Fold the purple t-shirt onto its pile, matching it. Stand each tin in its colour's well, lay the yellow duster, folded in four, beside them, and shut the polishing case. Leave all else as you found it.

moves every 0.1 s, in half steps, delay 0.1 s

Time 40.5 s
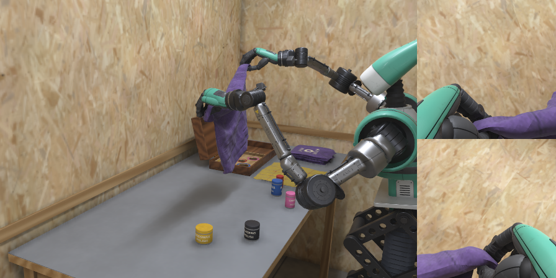C515 R539548682429567519435426518000t518546621i520563627m504560627r488553622l472554609e650562723 L500574606460574554571562468000t515461625i522451625m506452626r488453622l472451609e581619540

R508518513499504496500 L495438491486500520500
R507518511499504496500 L495438491486500520500
R505516511499502496500e509498505 L497444492488500518500
R505514509499502496500 L497454492490500515500
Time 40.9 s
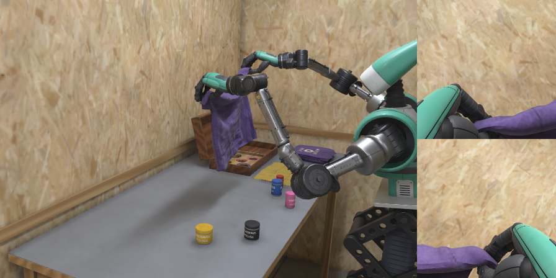C515 R540551685431569520434428520000t518546621i520563627m504560627r488553622l472554609e651563725 L499563604451573548563568462000t515461625i522451625m506452626r488453622l472451609e577611541

R505508507 L499468496493500511500
L499478496497500506500
L500490498
R500500500
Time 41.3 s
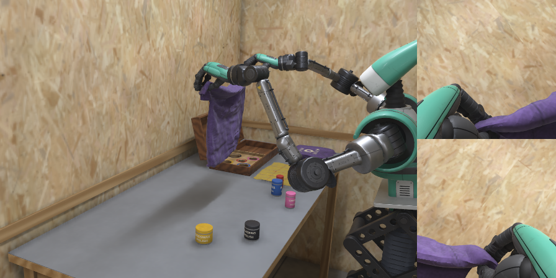C515 R541554687433571521432429521000t518546621i520563626m504560626r488553622l472554609e653563726 L498554603444571543557571457000t515461625i522451625m506452626r488453622l472451609e575607542

hold
hold
hold
hold
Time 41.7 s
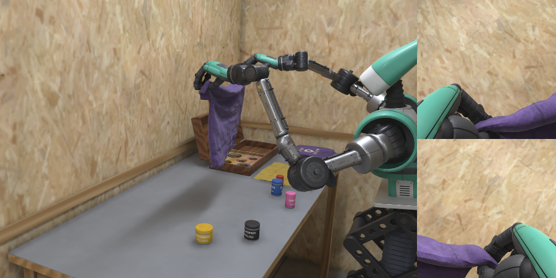C515 R541554687433571521432429521000t518546621i520563626m504560626r488553622l472554609e653563726 L497554602444571543556571457000t515461625i522451625m506452626r488453622l472451609e575607542

hold
hold
hold
hold
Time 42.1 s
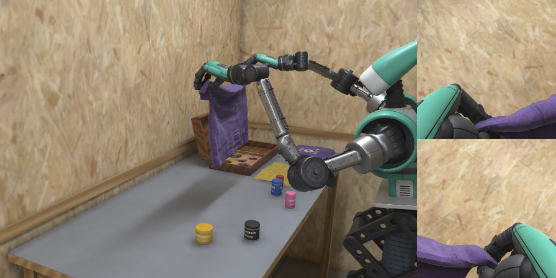C515 R541554687433571521432429521000t518546621i520563626m504560626r488553622l472554609e653563726 L498554602444571543556571457000t515461625i522451625m506452626r488453622l472451609e575607542

hold
hold
hold
hold
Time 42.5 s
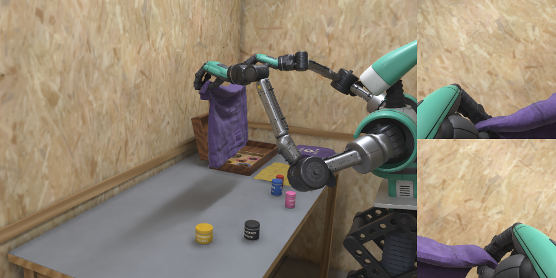C515 R541554687433571521432429521000t518546621i520563626m504560626r488553622l472554609e653563726 L498554602444571543556571457000t515461625i522451625m506452626r488453622l472451609e575607542

hold
hold
hold
hold
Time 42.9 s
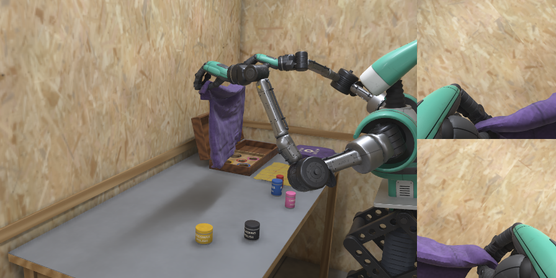C515 R541554687433571521432429521000t518546621i520563626m504560626r488553622l472554609e653563726 L498554602444571543556571457000t515461625i522451625m506452626r488453622l472451609e575607542

hold
hold
hold
hold
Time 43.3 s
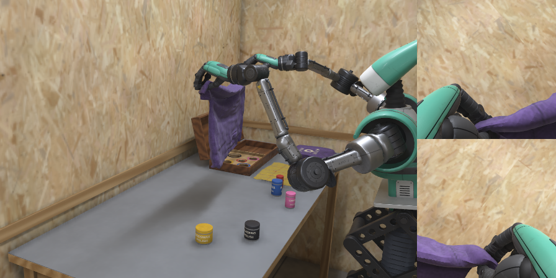C515 R541554687433571521432429521000t518546621i520563626m504560626r488553622l472554609e653563726 L498554602444571543556571457000t515461625i522451625m506452626r488453622l472451609e575607542

hold
hold
hold
hold
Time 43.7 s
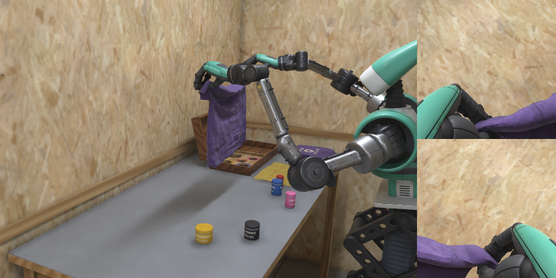C515 R541554687433571521432429521000t518546621i520563627m504560626r488553622l472554609e653563726 L498554602444571543556571457000t515461625i522451625m506452626r488453622l472451609e575607542

hold
hold
hold
hold
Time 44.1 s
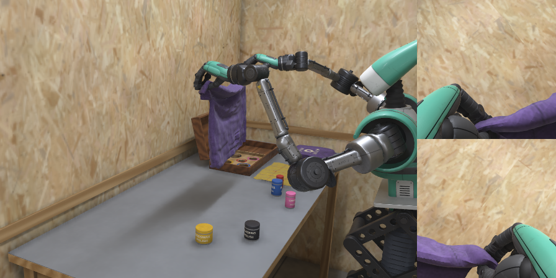C515 R541554687433571521432429521000t518546621i520563626m504560626r488553622l472554609e653563726 L498554602444571543556571457000t515461625i522451625m506452626r488453622l472451609e575607542

hold
hold
hold
hold
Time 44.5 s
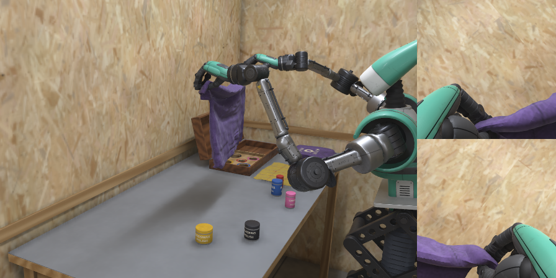C515 R541554687433571521432429521000t518546621i520563626m504560626r488553622l472554609e653563726 L498554602444571543556571457000t515461625i522451625m506452626r488453622l472451609e575607542

hold
hold
hold
hold
